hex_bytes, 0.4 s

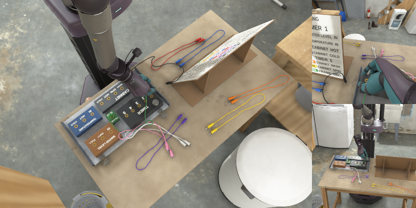R -72 1025 514, 34 83 44, 52 22 -82, 12, tips 15 28 124, 15 66 126, 6 44 74, -10 40 66, -22 40 59. Base. Camera 1149, -5 92 38, 100 5 0

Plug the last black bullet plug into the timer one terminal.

8FC7AC909A405ED9DBDF680080080080080080080080080080080080080C7FE7FF800800800
